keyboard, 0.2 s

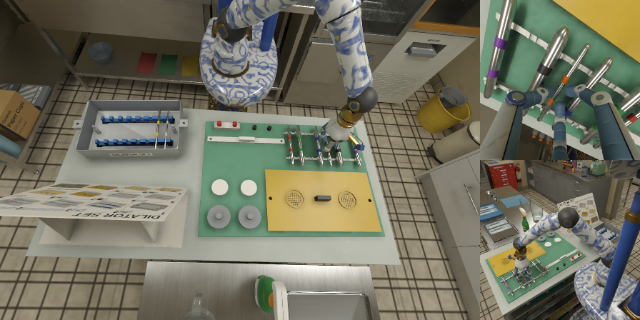R 396 690 400, 8 100 1, -100 8 -1, 22, tips 0 -19 146, 16 9 147, -17 9 147. Base. Camera 732, 7 91 42, 100 -8 0

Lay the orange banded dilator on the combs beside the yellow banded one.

> f11 x1
